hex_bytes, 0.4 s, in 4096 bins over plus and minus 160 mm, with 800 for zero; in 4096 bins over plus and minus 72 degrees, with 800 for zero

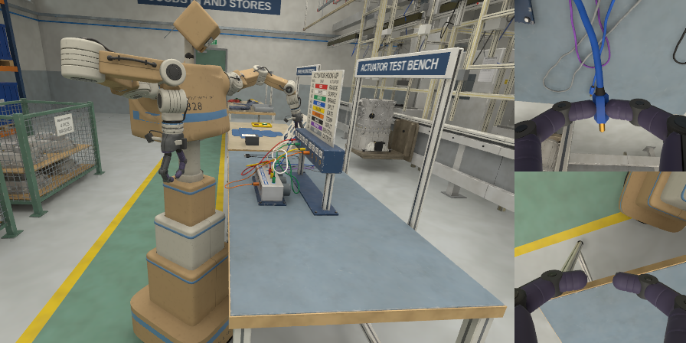R -235 309 806, -1 100 0, 25 0 97, 22, tips 0 -20 130, 0 19 131. L 300 334 1792, 33 94 9, -29 0 96, 7, tips 0 13 130, 0 -11 131. Base. Camera 550, 2 32 95, 100 -5 0

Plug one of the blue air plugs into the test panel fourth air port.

80680E7F9800800800D2D80080080080080080080080F807800800800FFF80080080080080080086E7B3819
